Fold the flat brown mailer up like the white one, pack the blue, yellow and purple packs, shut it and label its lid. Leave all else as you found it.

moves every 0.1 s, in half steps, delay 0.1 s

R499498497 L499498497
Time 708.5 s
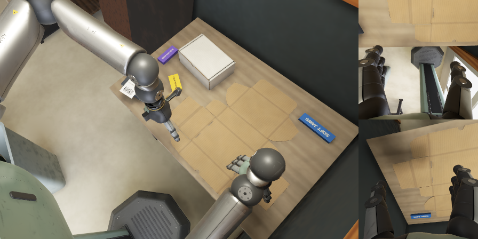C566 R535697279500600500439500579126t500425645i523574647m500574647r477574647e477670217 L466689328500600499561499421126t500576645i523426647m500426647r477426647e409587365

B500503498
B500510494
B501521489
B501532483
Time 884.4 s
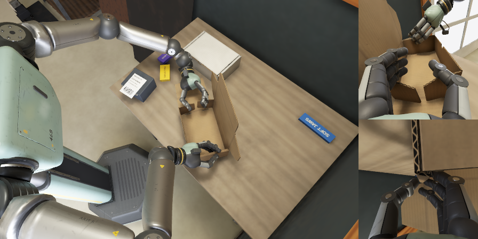C566 R510721307580557517479500598008t500493644i523518647m500518647r477506646e472629232 L493720361522507403405524480041t500530645i523472647m500471647r477471647e406668428

Rt500521487i500485495m500486495r500490495
Rt500517489m500486495
Rt500514492i500485495m500485495
Rt500511494i500484494m500484494
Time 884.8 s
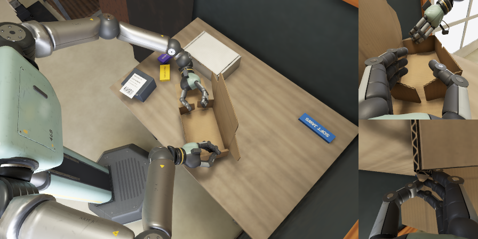C566 R510721308580557517479500598000t500501639i523517647m500516646r477497641e472629232 L493720361522507403405524480041t500530645i523472647m500471647r477472646e406668428

Rt500509495
Rt500510495i500484494r500499500
R500502496
hold
Lr500501500
Ri500483493m500484494r500499500
hold
hold
R500500498500500500500
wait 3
Rt500507497i500489496m500491497 Lt500502501
Rt500501500i500498500m500499500
Rt500499500i500501500m500501500r500501500 Lr500501501
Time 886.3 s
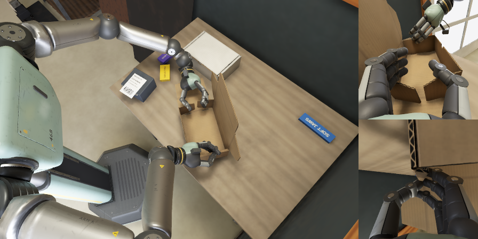C566 R510721308581557517479499598000t500501641i523516647m500515646r477495641e472629232 L493720361522507403405524480041t500530645i523472647m500471647r477472646e406668428

hold
Rt500499499i500500499m500500499r500502500
Rt500498499i500500499m500500499r500502500
Rt500495500i500503499m500503499r500505500 Lt500502500
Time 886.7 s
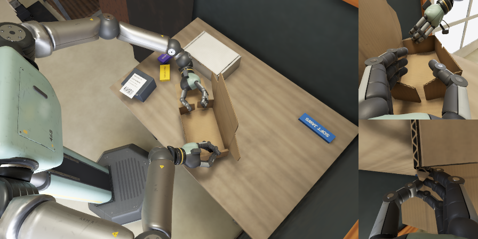C566 R510721307581557517479499598000t500500640i523519647m500517646r477496641e472629232 L493720361522507403405524480041t500530646i523472647m500471647r477471647e406668428

Rt500483503i500507499m500508500r500515503 Lr500502499
Rt500475504i500511499m500512500r500518504
Rt500481504i500507501r500519505
Rt500489502i500503500m500504500r500513503
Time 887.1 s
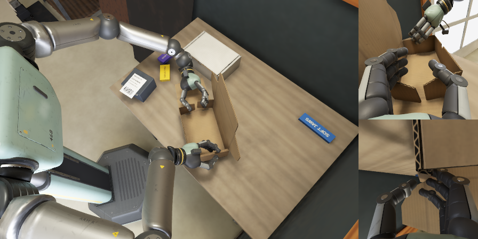C566 R510721307580557517479499598028t500481644i523528646m500527646r477512644e472629232 L493720361522507403405524480041t500530645i523472647m500471647r477472647e406668428

Ri500498500m500499500r500508502
R500500502i500497500m500496501r500504501 Lt500503500
R497504506i500496500m500496500 Lt500503499
R497506508m500496500
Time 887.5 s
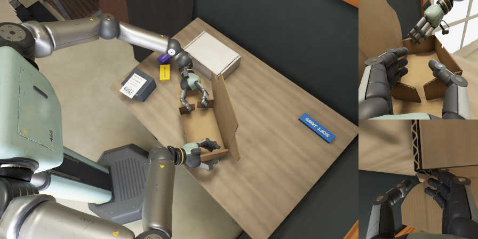C566 R510721308580557517479499598030t500478644i523526646m500525647r477520646e472629233 L493720361522507403405524480041t500530645i523472647m500471647r477472647e406668428

R499504510i500497500m500497500r500501500
R499504510i500497500m500497500
R497502506i500497500
hold
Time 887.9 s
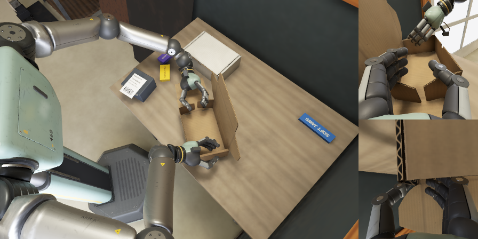C566 R509722310580557517479499598027t500477644i523523646m500522646r477521646e472631234 L493720361522507403405524480041t500530644i523472647m500471647r477472647e406668428

Lt500503501
hold
Rt500502500i500498500m500498500r500498500
R500500498t500504500i500496500m500495500r500495500 Lt500503501r500501500
R500500496 Lr500500499
R501500494t500504500i500496500m500495500r500495500 Lr500500499
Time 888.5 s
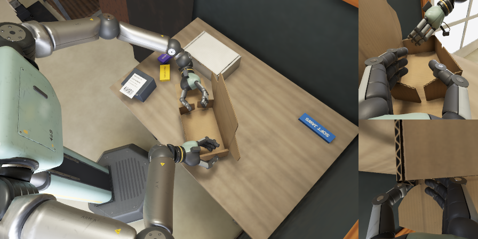C566 R509722309580557517479499598024t500479644i523520646m500520646r477519646e472631234 L493720361522507403405524480041t500530645i523472647m500471647r477472647e406668428

Rt500504500i500496500m500495500r500495500 Lr500499500
R500498496t500504500i500496500m500495500r500495500 Lr500500501
R500500496t500504500i500496500m500495500r500495500
R501500494t500504500i500496500m500499500r500495500
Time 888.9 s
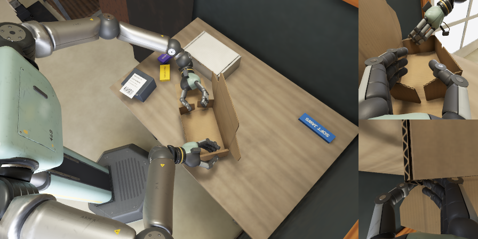C566 R510722308580557517479499598014t500484644i523515646m500515647r477513647e472630233 L493720361522507403405524480042t500530645i523472647m500471647r477470646e406668428

R501500494t500504501i500501500m500500499r500495500 Lr500502500
R503500492498500500500t500504501r500495500
R503500492t500504500m500499499r500495500
Rt500505500m500499500r500496500
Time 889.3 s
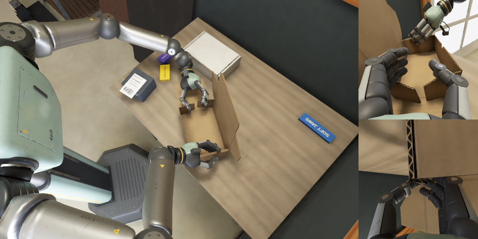C566 R510722308580557517479500598012t500488645i523517647m500517647r477507647e472629233 L493720361522507403405524480042t500531645i523472647m500471647r477470647e406668428

R500500496500500500500t500506500m500499500 Lr500503500
hold
Rt500504498i500496499m500496499r500498499 Lt500502500
Rt500510494i500491497m500491497r500494497
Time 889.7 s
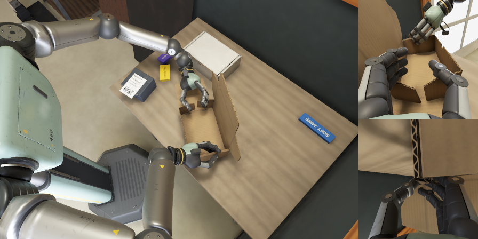C566 R510722308580557518479500598008t500493645i523518647m500518647r477504647e472629233 L493720361522507403405524480042t500531645i523472647m500471647r477471647e406668428

Rt500518488i500486495m500486494r500489494
Rt500519487i500485494m500484494r500489494
Rt500519488i500484494m500484494r500492496
Rt500518489 Lr500502499
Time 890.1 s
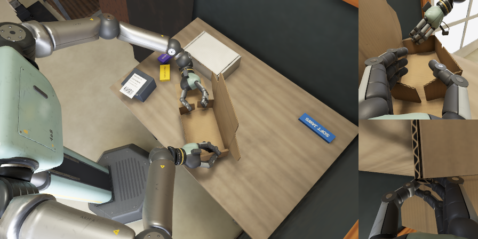C566 R510722307580557518479500598004t500496643i523517647m500517647r477494641e472629233 L493720361522507403405524480041t500530645i523472647m500471647r477472647e406668428

hold
Rm500483494
Rt500517490r500500501
hold
Lr500501500
hold
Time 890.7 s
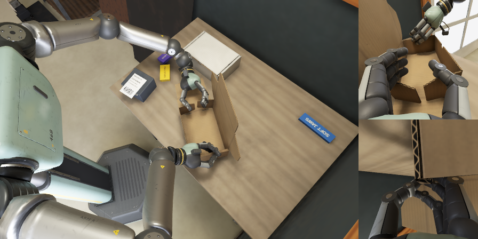C566 R510722307580557518479499598004t500496643i523517647m500517647r477492641e472629233 L493720361522507403405524480041t500530645i523472647m500471647r477472646e406668428

hold
R500502498 Lr500501501
R500504498
R500508498496500500500 Lr500501501
R500516498494500499500 Lr500501500
R500522498490500499500
R500528498486500498500
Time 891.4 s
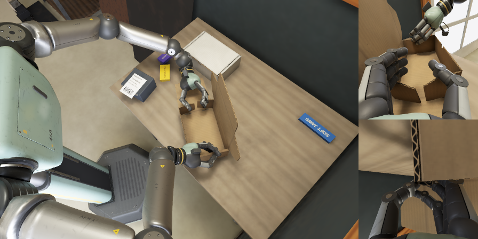C566 R510723308581556517479501598004t500496643i523517646m500517647r477492641e472630233 L493720361522507403405524480041t500530645i523472647m500471647r477471647e406668428

R500532496484498500500t500519488i500485495m500485494
R500534496482498500500
R498530496484500498500 Lr500502499
R498532496484500500500
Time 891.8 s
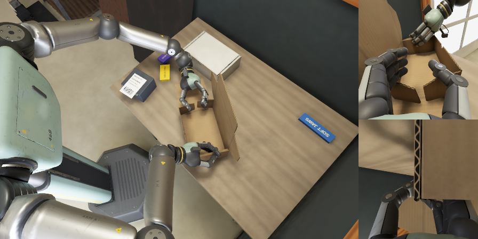C566 R510725308582556512479510597004t500495643i523518647m500517646r477492641e472637235 L493720361522507403405524480041t500530645i523472647m500471647r477471647e407668428

R500528496484498500500 Lt500504501
R498528496486498500500
R498528496
hold
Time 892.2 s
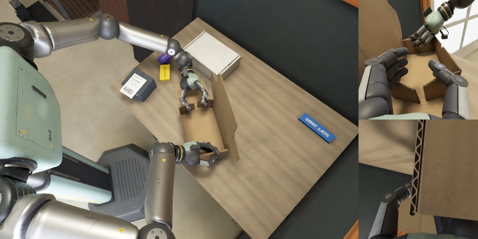C566 R510726308583555508480517596004t500494643i523519647m500516646r477492641e471642235 L493720361522507403405524480041t500530645i523472647m500471647r477472646e407668428

hold
Rt500518490i500484495m500486496r500501500 L497502488t500506500i500498500m500498500r500499500
R499524494496500503500m500487496 L498488484r500498500
R499522494498500504500t500517491i500485495r500502501 L490476513
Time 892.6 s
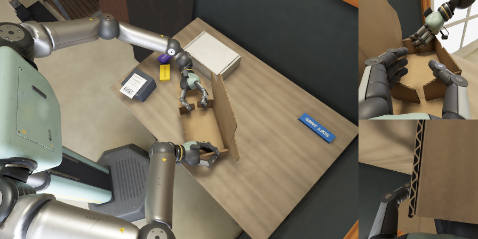C566 R510726308583555508480517596004t500494643i523519647m500516646r477491640e471642235 L493720359522507403405523480044t500532645i523471647m500471647r477471646e406668429

Rt500516492i500485496m500488497r500503502 L481470554t500501500
R499520494498498502500i500486496 L469476589500500498500t500498500
L461486604505504495500t500497500
R498518496498500504500t500515492 L465490590518510480500
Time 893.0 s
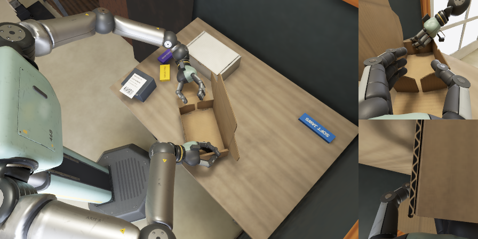C566 R510726308583555509479515597005t500494643i523519647m500516646r477492641e471640235 L488715374522508403405524480047t500534645i523470647m500470647r477470646e400662437

R498518496500500504500e505496513 L476488564532518466500
R499516494r500503502 L483488542539522458500
L484488530541522457500
R501516494498500502500 L485490526543522457500
